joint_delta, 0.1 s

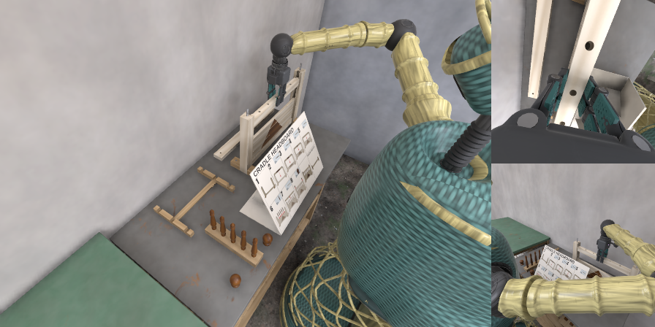R joints 117 55 71 112 105 88 -40, 674 -264 269, 0 0 -100, -100 -7 0, 28. Torso joints 557. Base. Camera 163 591 919, 42 -53 -74, -78 -63 2

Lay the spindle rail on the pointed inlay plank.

R470504487512468468507472 B500500500
